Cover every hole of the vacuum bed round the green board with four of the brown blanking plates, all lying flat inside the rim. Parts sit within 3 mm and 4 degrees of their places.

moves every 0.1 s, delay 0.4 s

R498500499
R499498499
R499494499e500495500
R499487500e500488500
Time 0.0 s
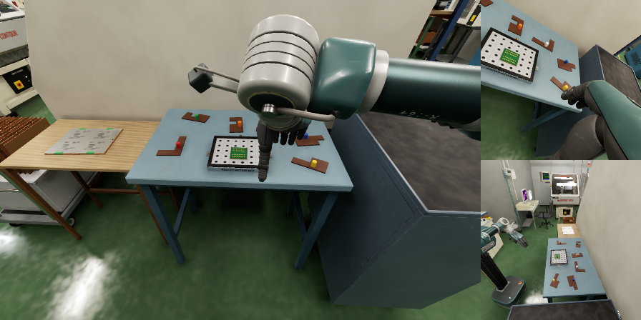C542 R514567327500600500538500592096t515488623i521606624m504606625r487607622l472604602e582524277 E522542

R498481500e500482501
R498477499e500479500
R498473499e500477499
R499475499e500478499
R499477499e500479500
R499479499e500480500
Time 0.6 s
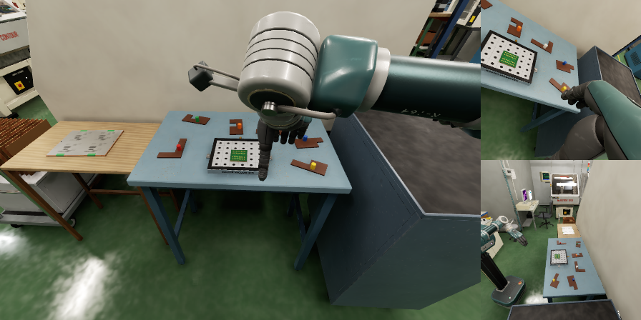C542 R514567327500600500538500592096t515488623i521606624m504606625r487607622l472604602e582524276 E522542

R498480500e500481500
R498481500e500482501
R498480499e500480501
R498479499e501479500
R498480499e501480500
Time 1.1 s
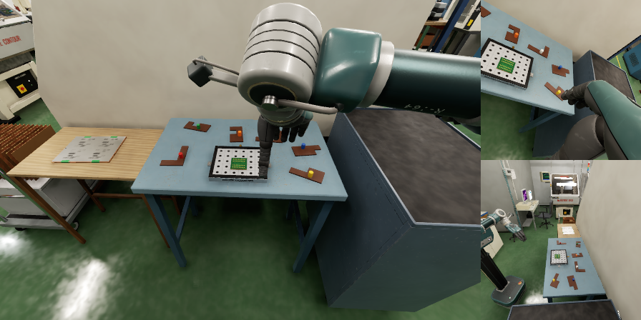C542 R514565327500600500538500592096t515488623i521606624m504606625r487607622l472604602e582523276 E522542

R499480499e501480500
R499478499e501479500
R498477499e500478500
R498478499e500479500
R498479499e500480500
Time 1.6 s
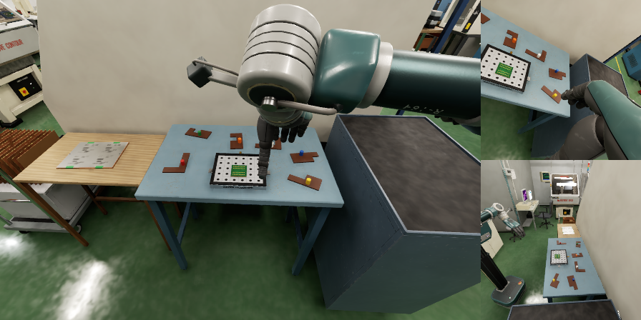C542 R514566327500600500538500592096t515488623i521606624m504606625r487607622l472604602e582523276 E522542

R498480500e501481501
R498482500e501481501
R498486499e501484501
R499493499e501491501
R499497499
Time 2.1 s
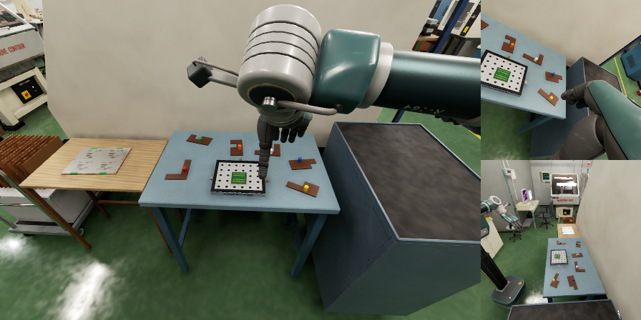C542 R514566327500600500538500592096t515488623i521606624m504606625r487607622l472604602e582523276 E522542

hold
R498499499
hold
hold
B501501501
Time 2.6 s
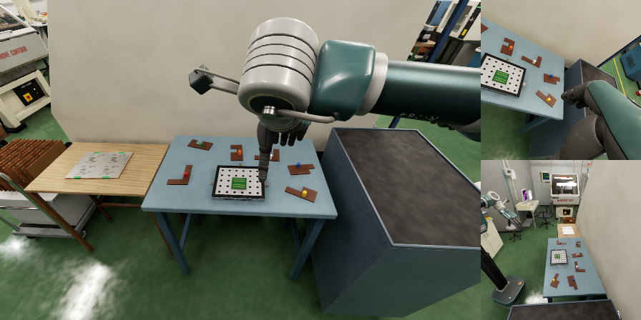C542 R514568327500600500538500592096t515488623i521606624m504606625r487607622l472604602e583524277 E522542

B505503505
B511506510
B518510516
B524514522
B529517527
B534519531
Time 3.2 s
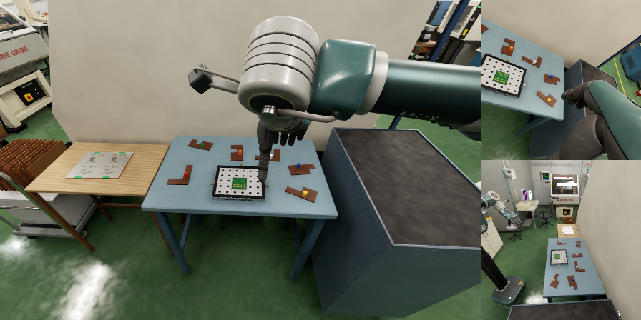C542 R514568327500600500538500592096t515488623i521606624m504606625r487607622l472604602e582524277 E522542

B538522535
B542525539
B545527542
B548529545
B550530547
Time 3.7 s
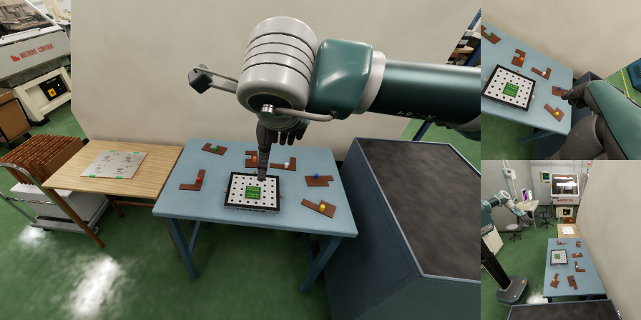C542 R514568328500600500538500592096t515488623i521606624m504606625r487607622l472604602e581524281 E522542

B551531548
B552532548
B552532549
B552532548
B550530547
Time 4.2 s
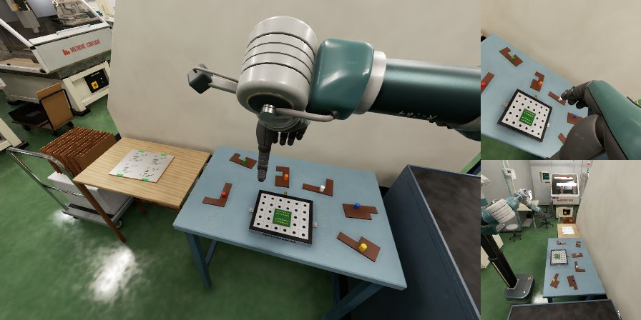C542 R513568327500600500538500592096t515488623i521606624m504606625r487607622l472604602e582524277 E522542

B548529545
B545527543
B542525539
B538523535
B534520532
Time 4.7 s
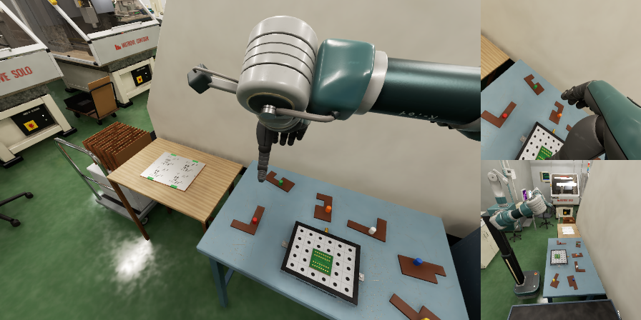C542 R514568327500600500538500592096t515488623i521606624m504606625r487607622l472604602e582524276 E522542

B530517527
B524514522
B518511517
B512507512
B507503506
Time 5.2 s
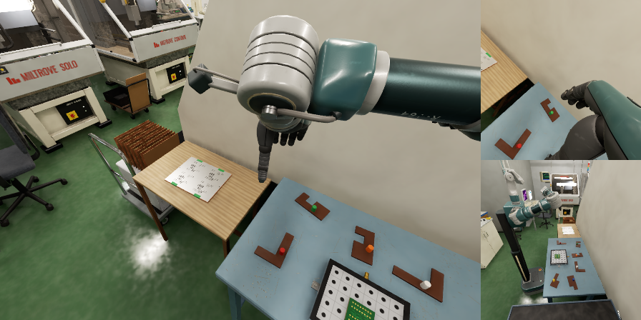C542 R514568327500600500538500592096t515488623i521606624m504606625r487607622l472604602e582524276 E522542

hold
hold
hold
hold
hold
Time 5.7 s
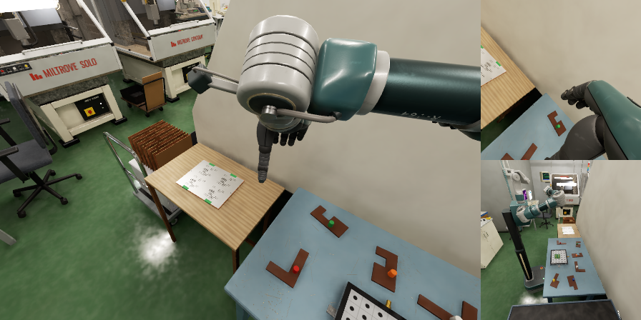C542 R514568326500600500538500592096t515488623i521606624m504606625r487607622l472604602e583524276 E522542

E497501
E482504
E454511
E420520
E388528
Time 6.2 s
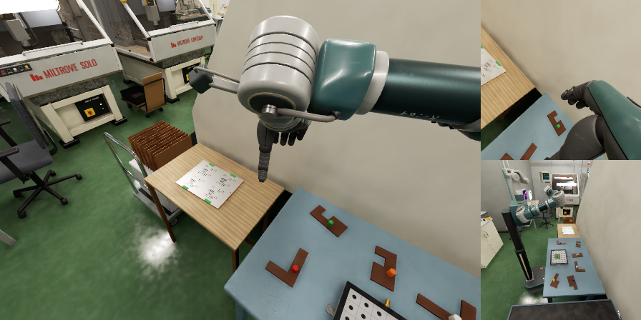C542 R514568327500600500538500592096t515488623i521606624m504606625r487607622l472604602e582524277 E522542

E365534
E352536
E352536
E365533
E391527
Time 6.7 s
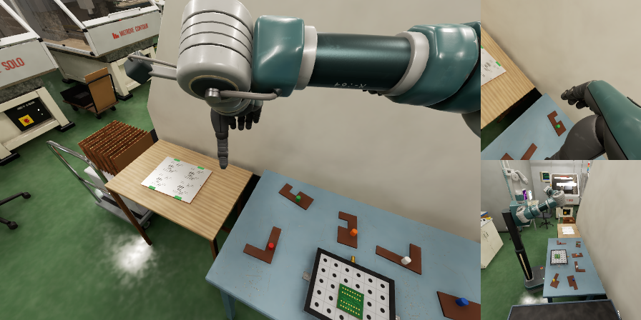C546 R487566329500600500512500599096t515488623i521606624m504606625r487607622l472604602e567522298 E506546

E425519
hold
hold
hold
hold
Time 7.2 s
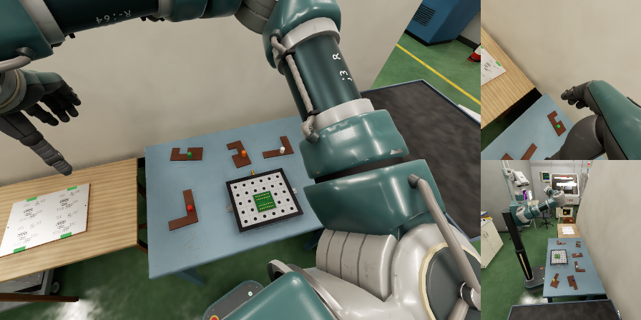C556 R423562299500600500443500582096t515488623i521606624m504606625r487607622l472604602e502519329 E465556

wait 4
Ri501500500r500492501l500499501
Ri502500500m501500500r500462496l502480507
Rm502500500r502437471l505448499
Ri502500500m502500500r502445450l507437472
Rr502471453l505456452
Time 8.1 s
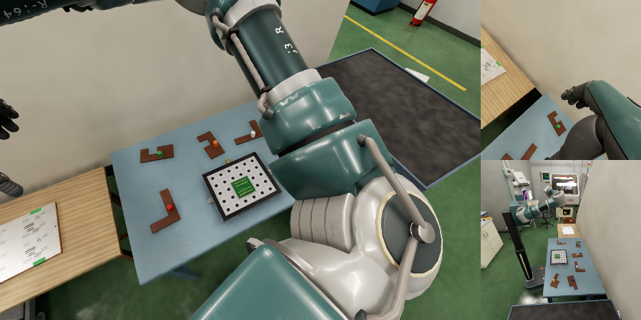C558 R414562288500600500432500573096t515488623i521606624m504606625r487607622l472604602e488518329 E456558

Rr501494474
Rl500500480
Rr501500498
R501503499500501500500t500505501i500492501m500494500r500500495l501500498
R502509500500502500500t500511501i500486501m500489500
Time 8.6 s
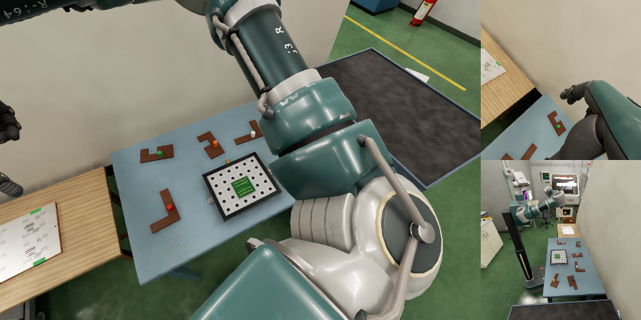C558 R414562288500600500432500573096t515488623i524605624m506606625r489540578l479539580e488518329 E456558

R504520503500505500500t500511501i500486501m500488500
R507533506500509500500t500513500i500489500m500488500
R509545509501513500500t500512500i500489500m500488500
R511554510501515500500t500513500i500489500m500488500
R511559511500516500500t500513500i500489500m500488500
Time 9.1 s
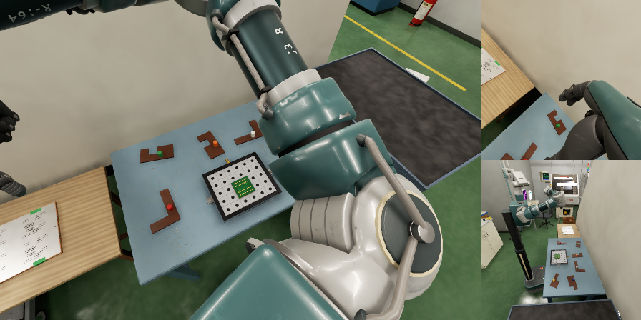C558 R414563288500600500433500574092t515493624i524598626m506601625r490540567l479539560e488519329 E456558

R512560512500517500500t500512500i500488500m500488500
R513560512500517500500t500510500i500495500m500489500
R512560511500516500500t500502500i500495500m500495500
R512560512500516499500t500502500m500496500
R512560512501516499500t500499500m500499500
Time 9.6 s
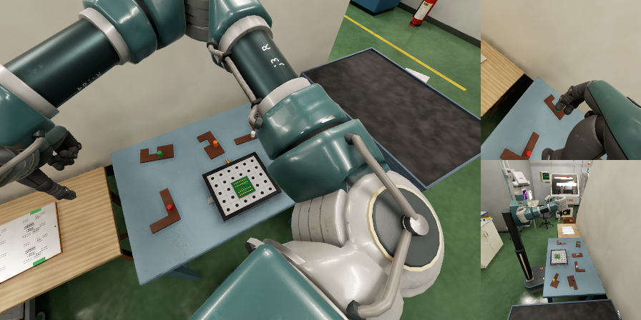C558 R419587293499600500451500587055t515512624i524580626m506582625r490540566l479539560e486529332 E456558

R512559512501517500500t500507499i500496499m500496499l500501499
R512559512500517500500t500502500i500499500m500499500l500501500
R512559512500517500500t500504500i500498500m500498500
R512560512500516500500t500500501i500502500m500501500
R511558511500515500500i500501500
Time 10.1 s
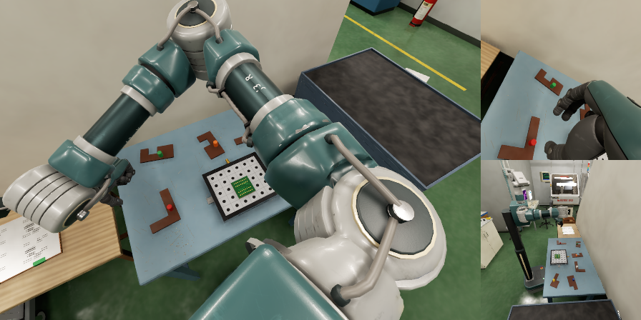C558 R426619300500600500479500598038t515519624i524572626m506572625r490540566l479539560e484548334 E456558

R510555510500514500500t500499500
R507547507501511500500
R505537504501507500500
R502525501500504501500
R501515500
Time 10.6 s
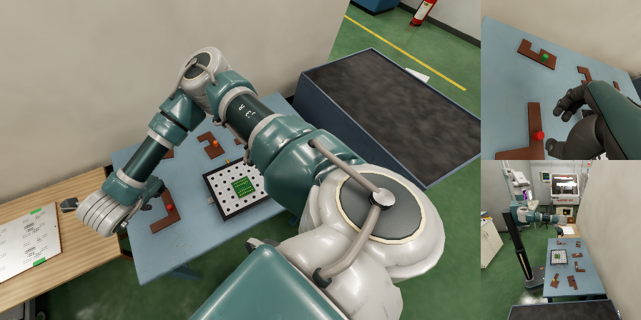C558 R431647306500600500505500600032t515523625i524570625m506570625r490540566l479540560e484568333 E456558

R500507499
R500502499
hold
hold
hold
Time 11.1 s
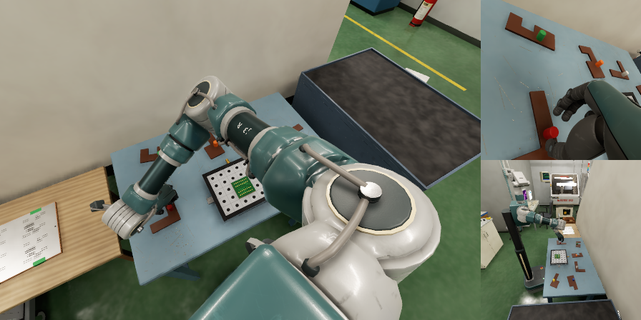C558 R435668310500600500520500598034t515522624i524571625m506571625r490540566l479540560e484578329 E456558

hold
R500499498
hold
R500499498
R500499498
hold
R501500498
R505504500
R508509501
R507514500
R504516499
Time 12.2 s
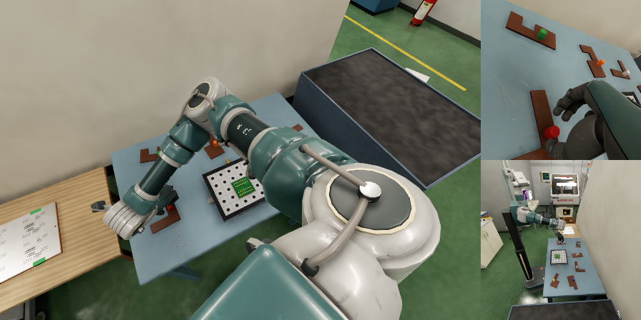C558 R435668310500600500520500598034t515522624i524571625m506571625r490540566l479540560e484579329 E456558

R501514499
R500509499
R500504499
R500501499
hold
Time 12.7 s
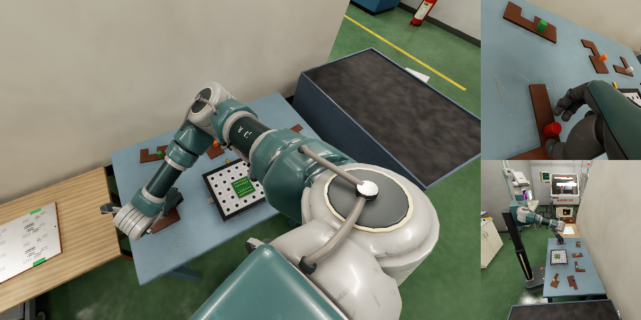C558 R437674310500600500520500598034t515522624i524571625m506571625r490540566l479540560e485581329 E456558

hold
Rt500505500i500495500m500496500
hold
Rt500505500i500495500m500496500
Rt500504500i500494500m500496500
Rt500504500i500495500m500496500
Rt500504500i500494500m500496500
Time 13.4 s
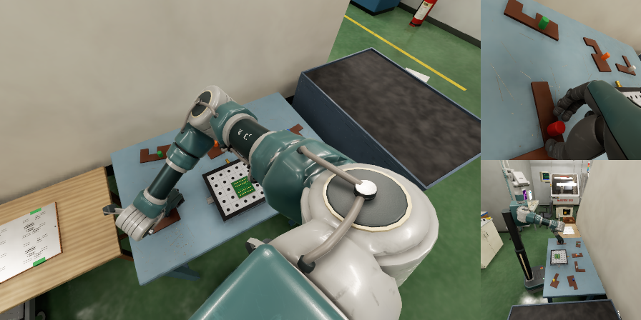C558 R437676310500600500520500598033t515523624i524570626m506571625r490540566l479540560e485583328 E456558

Rt500504500i500494500m500496500
Rt500504500i500494500m500496500
Rt499500500i500498500m500496500
Rm500496500
Ri499500499m500496500
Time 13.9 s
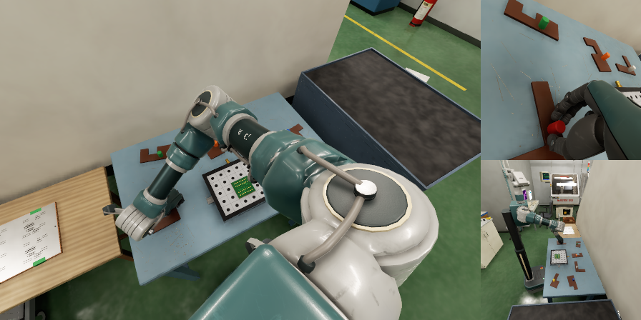C558 R437676310500600500520500598018t515530624i524562626m506564625r490540566l479540560e485583328 E456558

Rm500496500
Rm500495500
Rt501505499i500497500m500500499
Rt501510498i500495499m500499499r500501498l500500498
Rt501513497i499494499m500498498r500500497
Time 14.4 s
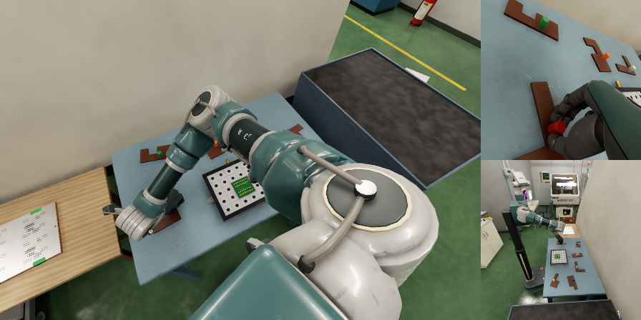C558 R437676310500600500520500598014t515530625i524559626m506558625r490540566l479540560e485583328 E456558

R500496499t501510497i499496498l501500497
R500489499t501509498i499495498m500496498r500500497
R500480499501501500500t501508498i499494498r500500497l501501498
R501472498l501500498
R504469498500503500500t501509497r500500497l500500498
R510471499500507500500t501511497m500496498l500500498
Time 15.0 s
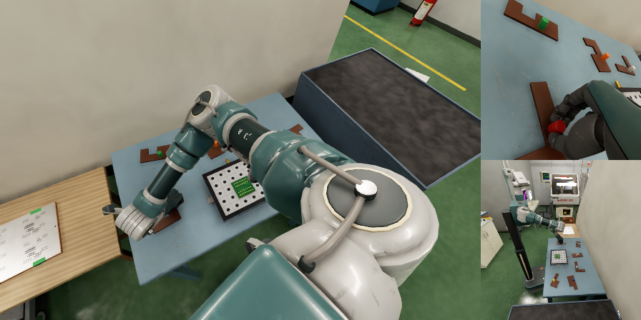C558 R437675310500600500520500598011t515532624i524558626m506557625r490540563l479540557e485583328 E456558

R518478500500515501500t501512497i499493498m500495498r500501497l500500498
R527489499500522501500l500501498
R533496499500528501500r500501498l500501498e518506507
R538500499500531502500t502512496r500501498l500501498e518501508
R539500499500533502500e517494509
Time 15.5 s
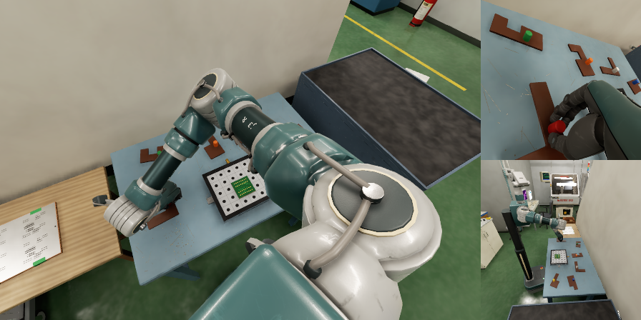C558 R440662310499600500527500596010t515532624i524558626m506557625r490540559l479540554e487576332 E456558

R540500499500534502500e521496509
R539499499501534502500i498493497r500502499l500501499
R540500498501533502500
R540500498502533502500
R539500499502533501500
